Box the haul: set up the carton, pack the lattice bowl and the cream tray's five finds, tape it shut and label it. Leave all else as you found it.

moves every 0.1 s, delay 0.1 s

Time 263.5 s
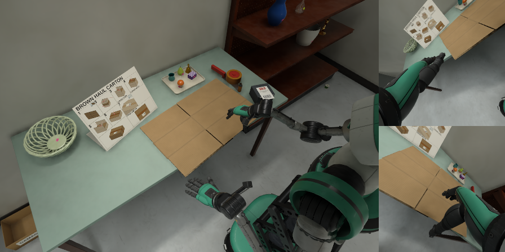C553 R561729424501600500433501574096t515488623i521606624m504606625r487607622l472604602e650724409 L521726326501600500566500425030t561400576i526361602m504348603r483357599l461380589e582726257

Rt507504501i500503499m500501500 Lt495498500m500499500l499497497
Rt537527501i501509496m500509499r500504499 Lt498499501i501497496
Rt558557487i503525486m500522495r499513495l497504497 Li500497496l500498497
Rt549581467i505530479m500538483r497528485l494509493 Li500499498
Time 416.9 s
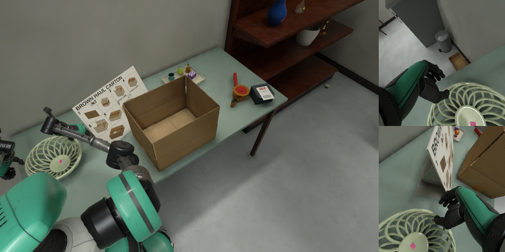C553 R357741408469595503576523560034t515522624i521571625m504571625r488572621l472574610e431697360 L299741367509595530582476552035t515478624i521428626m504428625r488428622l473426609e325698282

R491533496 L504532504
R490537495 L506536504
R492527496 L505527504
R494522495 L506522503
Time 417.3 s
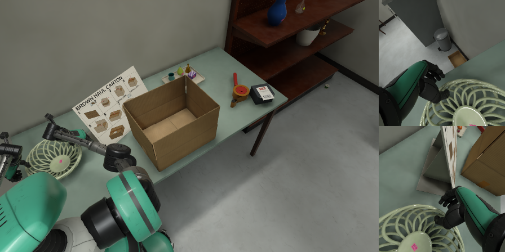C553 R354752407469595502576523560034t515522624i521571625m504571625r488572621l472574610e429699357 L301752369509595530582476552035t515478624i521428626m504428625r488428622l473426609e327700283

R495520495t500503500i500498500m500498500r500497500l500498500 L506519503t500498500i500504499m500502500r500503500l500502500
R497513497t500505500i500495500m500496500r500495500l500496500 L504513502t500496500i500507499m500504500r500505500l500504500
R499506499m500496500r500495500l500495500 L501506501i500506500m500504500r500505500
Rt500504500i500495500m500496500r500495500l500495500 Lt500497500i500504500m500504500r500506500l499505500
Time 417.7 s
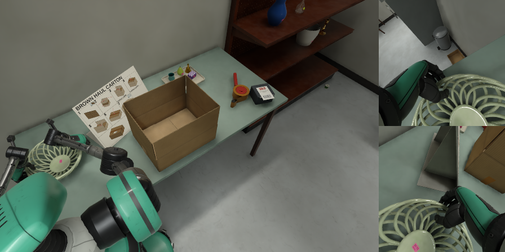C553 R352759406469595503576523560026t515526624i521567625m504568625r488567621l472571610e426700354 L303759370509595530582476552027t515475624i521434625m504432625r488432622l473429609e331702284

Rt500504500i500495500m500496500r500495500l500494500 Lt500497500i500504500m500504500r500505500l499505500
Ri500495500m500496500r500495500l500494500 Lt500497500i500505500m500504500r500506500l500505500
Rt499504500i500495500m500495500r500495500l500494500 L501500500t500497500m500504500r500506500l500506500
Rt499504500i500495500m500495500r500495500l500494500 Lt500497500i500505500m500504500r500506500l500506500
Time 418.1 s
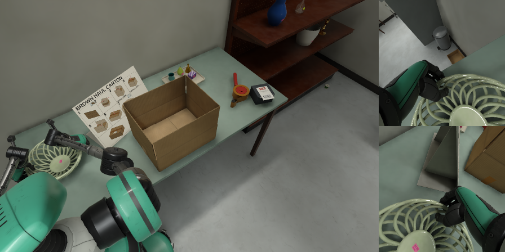C553 R353759406469595503576523560018t516530624i521562625m504564625r488562622l472564610e426700354 L303759370509595530582476552020t515472624i521438625m504436625r488438622l472435609e331702284

R500500500t500504500i500495500m500495500r500495500l500494500 Lt500496500i500505500m500504500r500506500l500506500
Rt500499500i500495500m500495500r500495500l501494500 Li500505500m500505500r500506500l500506500
Rt500499500i500495500m500495500r500495500l501494500 Lt499501500i500500499m500505500r500506500l500506500
Ri500499500m500497500r500495500l500495500 L500500500i500500499m500505500l500505500
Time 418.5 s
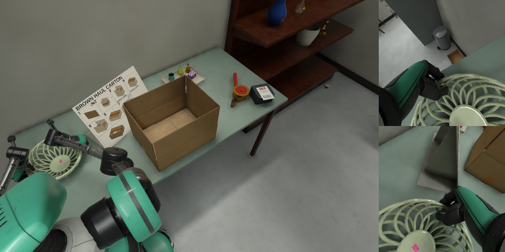C553 R353759406469595503576523560011t515531625i521557626m504558625r488556622l472557610e426700354 L303759370509595530582476552014t516470625i521442626m504441625r488445622l472443610e331702284

Rt501516495i500493497m500498498l500498499 Lm500505500r500501499
Rt503530489i499486494m500496497r500497499 Lm500505500r500500499
Rt503531487i499486493m500495496r501495498 Lt500498500m499500500r500502499
Rt503527489m501494497r501494497 Lt501485496i500506498m500501498r500503499l500499500
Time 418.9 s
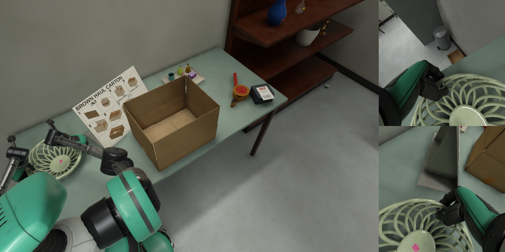C553 R352759406469595502576524560007t515534624i521555625m504557625r487554622l473554609e426700354 L303759370509595530582476552012t515472624i521441625m504447625r488446622l472447610e331702284

Rt503529487i499484493m501493497r501493497 Lt502475492i499511496m500504497r500504498
Rt504532484i498482492m501492496 Li499511496r501504498
R502500501t504534483i498481492m500491496 Lt502475491i499513495r501506497
Rr502492497 Lt503474490i500515494m501504498
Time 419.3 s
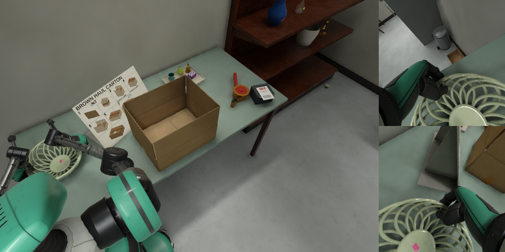C553 R352759406468595502576524560005t515536623i516555625m504556624r486554622l473554609e426700354 L303759370509595531582476552007t515467624i520442625m504448624r487446622l472446610e331702284

Ri503480491m500492496r502491496 L500499498t503471487i500516493m501505497
Lt504468485i499518492m501506497r501507497
R502500501 Lt504467484i498519492m500507497
Rt502533483i497482491m501493496r502492497 Lm500507496
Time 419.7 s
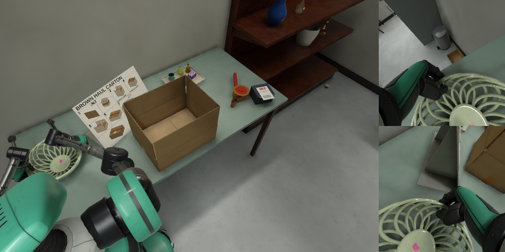C553 R353759406468595502576524560005t516535624i524554625m504555625r487554622l473554609e426700355 L303759370509595531582476552006t516466623i520442625m505448624r487446622l472446610e331703284

R502496500 L498496499r502508496
R502489500 L498489499i501519491
R502480501 L498479499
R501471501 L499470499t504471486i500522490m500510495l500501500e492490499
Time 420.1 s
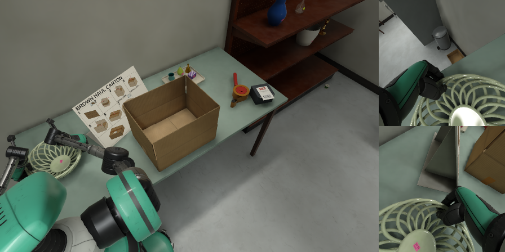C553 R353757406468595502576524560002t516538622i516555624m504554624r488554623l473554609e427700355 L303757370509595530582476552001t515462622i521442625m504449623r488446622l472446610e330702284

R501474499t500528487i503479491m500493497r501489495l500498500 L500473499i497522490l500503500
R501485499 L500482498
R501496499
Rt499530485i499478490m501492497r502489495l500498500
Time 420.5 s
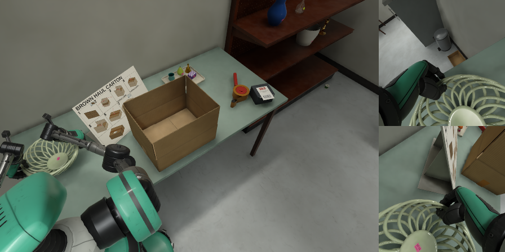C553 R353749406468595502576525560000t518539623i520554625m504553624r487553622l473552609e428699357 L303749370509595530582476552001t515463622i522443625m502449624r488447621l472448610e328700283

hold
hold
hold
L501497500t504471487i497522490m503510495
R500498498t497531484i497479490r502489494 L501497500
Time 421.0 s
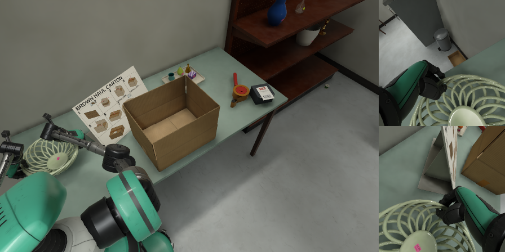C553 R353749406468595502576525560000t518539623i522554625m505553625r487553622l473551609e428699357 L303749370509595530582476552001t515463622i523443625m502449624r488447621l473448610e328700283

hold
R500499498
hold
Li498523489r500507497
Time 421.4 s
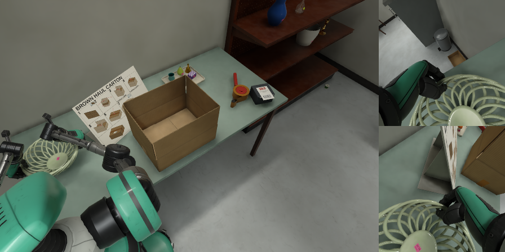C553 R353749406468595502576525560000t518538623i522554626m505553625r487553622l473551609e428699357 L303749370509595530582476552001t515462623i521442626m506450624r488447622l473448610e328699283

R500496499 L501495500
R500485499 L501483500
R501471499t496531485 L502470499
R502462497e502488508 L503460498
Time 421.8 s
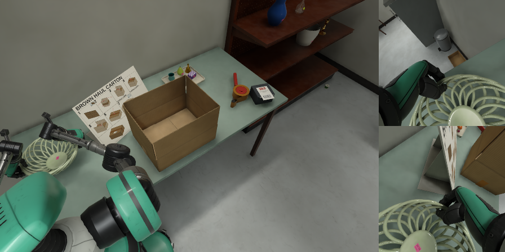C553 R353744406468595502576525560000t518538623i522554626m505553625r487553622l473551609e428697358 L303744370509595530582476552001t515462623i522442626m506449624r487447622l473448610e327698284

R504459495e504486510 L505458496
R507458494e507484512 L507457495
R509458492e510481514 L510457493
R512458490e512479516 L513456491
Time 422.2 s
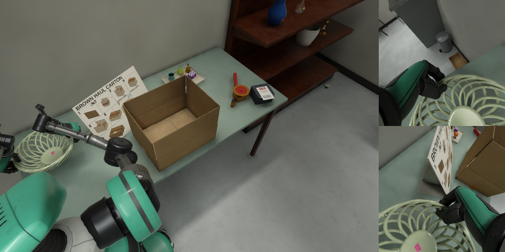C553 R355730404467595502576525560000t518538624i522555626m505553625r487553622l473551609e430694361 L304730368508595530582476552001t515462623i522442626m506449624r487447622l473448610e325695284

R513457489t495531484i498478489m500493496r502488494e512476516 L514455491501500500500t504473487i498524488m499511494r502507497e484475496
R513456488e514465518 L515454490e476457494
R512455488e516454519 L514453490e476446493
R513456487t495530485i499477489r504486493e517449517 L515454489e482447494
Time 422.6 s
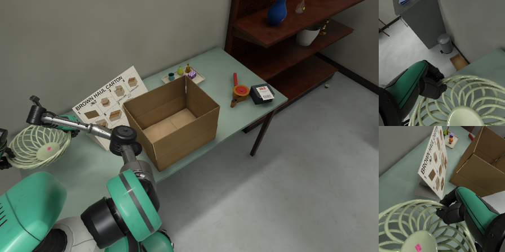C553 R360712400467595503576525560000t517539623i520555626m504553625r486553622l473551609e438679370 L310712364508595531582477552001t514462623i519442625m502449625r488447622l473448610e317681281

R514456487e515451512 L515454489e487449494
R514456487e514453508 L516454489e492451494
R514456487t494530485r501488493e512454504 L515454489e496452494
R513456487e512455500 L515454490e499455494
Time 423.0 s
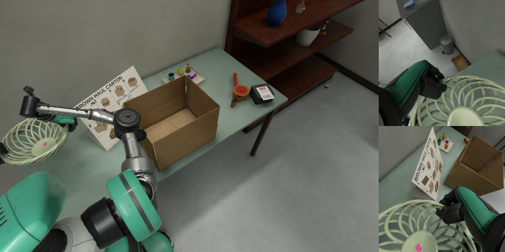C553 R365697397467594503576525560000t517539623i521555626m504553625r489554622l473551609e443666374 L315697361508595530582477552001t514462623i519442625m502449625r488447622l473448610e313666279

R513456487 L515454490
R513456488e511458495 L515454490m503512492e505456493
R512459488e510459493 L515457490e507458493
R508472491501499499500e506471494 L510470493e506471496
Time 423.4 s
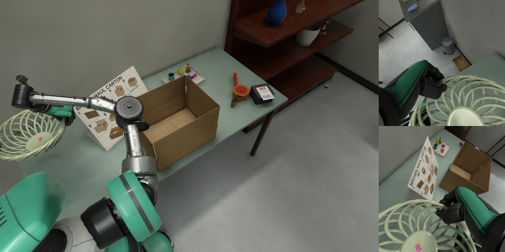C553 R371680393467595502577525559000t517539623i521555626m504553625r488554622l473551609e448650374 L320680357508595530582477552001t515462623i519442625m505449624r488447622l473448610e313650277

L505486497t504474488e503488498
R500498498
Rt493529485r501489494
hold
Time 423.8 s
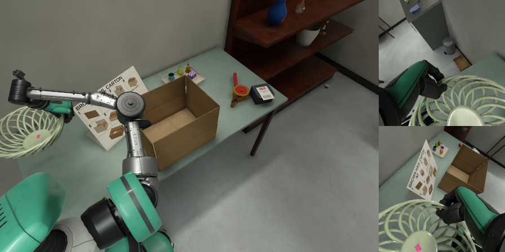C553 R372675392467594502576525560000t517539623i521555626m504553625r488554622l473551609e451643372 L322675355508595530582476552001t516462623i520442625m507450624r488447622l473448610e315642275

B500499500
L502497499 B499496500
B498491500
B497485500
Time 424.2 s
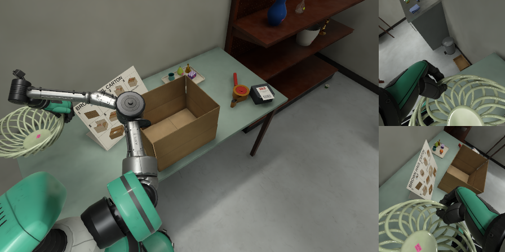C553 R373675392467594502576525560000t517539623i521555626m504553625r488554622l473551609e451643373 L322675356509595530582476552001t516462623i520442625m507450624r488447622l473448610e315642276

B497479500
B496474500
Lt503475489i500525488m498512493 B495470500
B494465500
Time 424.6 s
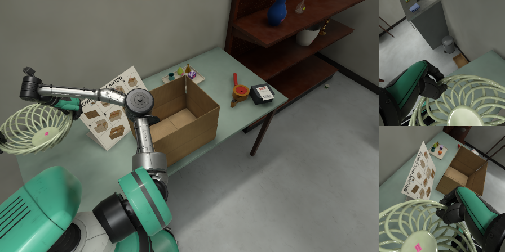C553 R382676397467594502576525560000t517539623i521555626m504553625r488554622l473551609e461643377 L332675361509595530582476552001t515462623i520442625m506450624r488447622l473448610e325642280

B493461500
B492456500
B492453499
B492449499
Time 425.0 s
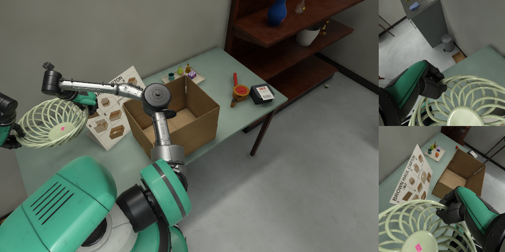C553 R395675403467594502576525560000t517539623i521555626m504553625r488554622l473551609e472643382 L345675366509595530582476552001t515462623i520443625m504450624r488448622l473448610e336642286

Rt492529485i498476489m500494497r502488493 B491446500
B490443500
B490441500
Ri498476488r501489494 B489440499
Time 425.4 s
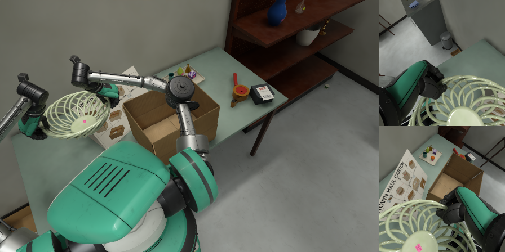C553 R416676413467594502576525559000t517539623i521555626m504553625r488554621l473551609e491643392 L365675376508595530582476552001t515463623i520443625m504450624r488448622l473448610e355642295

B489438500
B489438500
B490437500
B489437500
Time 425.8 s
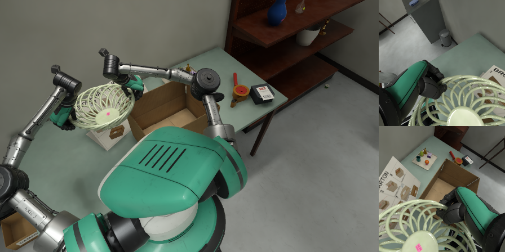C553 R438675423467594502576525559000t517539623i521555626m504553625r488554621l473551609e514643402 L388675387508595530582477552001t515463623i520443625m504450624r488448622l473448610e378642306

B489438500
Lr500505497 B489439500
B490441499
B490442500
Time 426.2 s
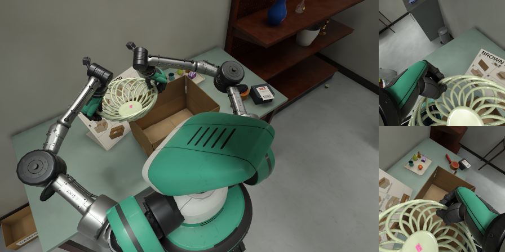C553 R464675436467594502576525559000t517539623i521555626m504553625r488554621l473551609e542643416 L413675399508595530582477552001t515463623i520443625m504450624r487448621l473448610e406642319

B491445500
B491448500
B492452499
B492455500
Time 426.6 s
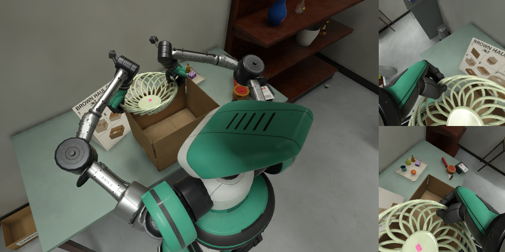C553 R481676444467594502576525559000t517539623i521555626m504553625r488554621l473551609e557643423 L430675408508595530582477552001t515463623i520443625m504450624r487448621l473448610e421642327

B493459500
B493463500
B495468499
B496473500
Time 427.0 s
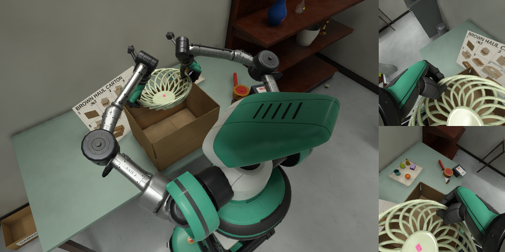C553 R496675451467594502576525559000t517539623i521555626m504553625r488554621l473551609e572643430 L445675415508595530582477552001t515463623i520443625m504450624r487448621l473448610e436642334

Li500525487m501513492r501504499 B496478500
R496500497 B497483500
B498488500
Li499525487m499513491r501506498
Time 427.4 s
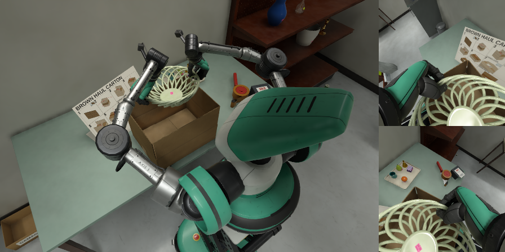C553 R504675455467594502576525559000t517539623i521555626m504553625r488554621l473551609e582643435 L453675419508595530582477552001t516462623i520443625m506450624r487447622l473448610e445642339

hold
hold
Li497524488m499513491
hold
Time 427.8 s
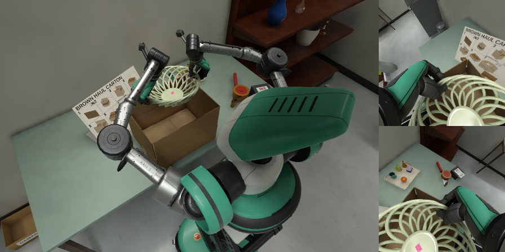C553 R504676455467594503577525559000t517539623i521555626m504553625r488554621l473551609e582643435 L453675419508595530582476552001t516463623i522443626m506450624r487448622l473448610e446642339

hold
hold
hold
hold
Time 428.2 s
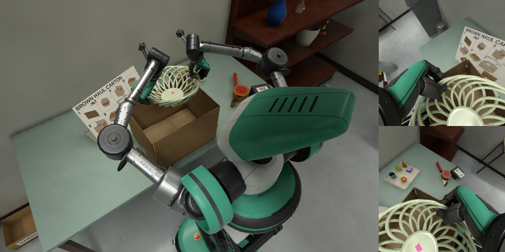C553 R504676455467594502577525559000t517539623i521555626m504553625r488554621l473551609e582643435 L453675419508595530582477552001t516463623i523443626m505450624r487448622l473448610e446642339

R497513495501498497500e498496498 L502512499e498501498
R496527494e498495498 L503526499501500500500e495506495
R497535495501498497500e498500500 L503534499e494512496
R497534496i498474488r501489494e498507502 L503533501e495514498
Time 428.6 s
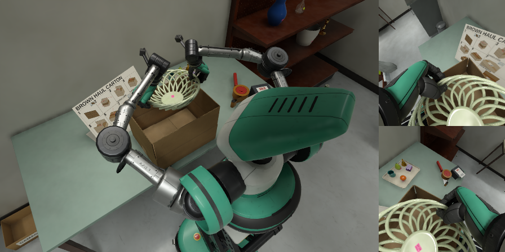C553 R504682454468595503576524560000t517540623i521556626m504553625r488554621l473551609e583642435 L453682418508595530582477552001t516463623i523443626m505450624r487448622l473448610e445643338

R498535497e497512503 L503534502e496514500
R498536497e497514503 L503534502501500499500e496513500
R499536497e496514503 L503534502r501506497
R499535497e498514503 L503534501
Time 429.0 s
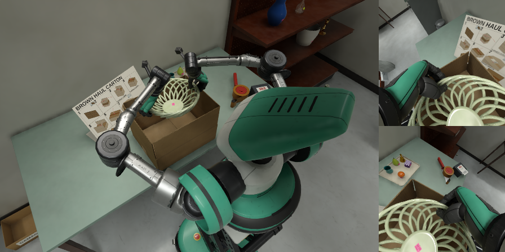C553 R504698454469595503576523560000t517540623i521557626m504553625r487554621l473551609e583647437 L453698418508595530582476552001t516463623i523443626m505450624r487448622l473448610e443650337

R498536497e495513502 L503534501501500500500
R498536497 L503534501
R499540496 L503539501
R499543497 L502541502
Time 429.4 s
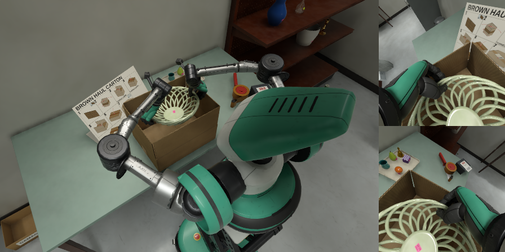C553 R504711454469595503576523560000t517540623i521557626m504553625r487554621l473551609e583652437 L453711418508595530582477553001t516463623i523443626m505450624r487449622l473448610e442655337

R498546497 L502544502
R498547498 L502545502
R499548497e491518499 L503546502e502518504
R499548497e490518499 L503546502e504518506
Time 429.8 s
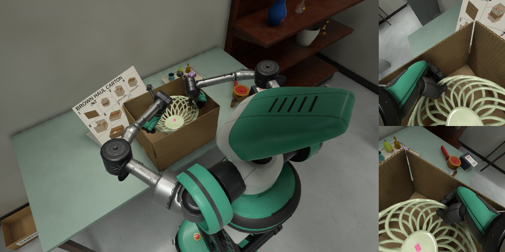C553 R504729454469595503576523560000t517540623i521557626m504553625r487554621l473551609e582660438 L453729418508595530582476552001t516463623i523443626m505450624r487449622l473448610e442663338

R499548497e490519498 L503546502t504474488i496525487e505519507
R499547497e489521497 L503545501e505521506
R499540497 L502539501e506517507
R499533497 L502532501
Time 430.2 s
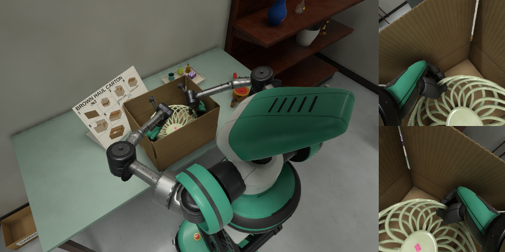C553 R504748454469595503576523560000t517540623i521557626m504553625r487554621l473551609e580668438 L453748418508595530582476552001t516463623i522443625m505450624r487449622l473448610e443671341

R499525498i498473486m501494497 L502523502
R499519497t495522490i498479491m501496498r502492496 L502518501t503480492i498519491m500510494r501505498
R498510497t497508497i500493497m500498499r501497499 L502509502t501493498i499507498m500504498r500502499
Rt499500500i499501500m499501500r500501500l500501500 L502504501t499501500i499500500m499499500r500499500l500499500
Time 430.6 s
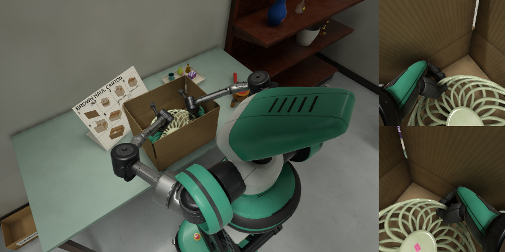C553 R505756454469595503576523561001t519539623i524556626m504553625r488554621l473551609e578673437 L454757418508595531582476552001t517463623i526443626m508450624r487449622l473448610e445676342

R497505499t498499500i497502500m499502500r499502500l500502500 Lt498502500i497499500m498499500r500498500l500498500
Rt498498500i499502500m500502500r500502499l500503500 Lt499503500i499499499m500498499r500498500l500497500
Rt498497500i500502500m500502500r500502500l500503500 Lt500504500i499499499m500498499r500498499l500497500
Rt498493501i500506500m500506500r500505500l500506500 Lt500507501i499496499m500493500r500494499l500494500
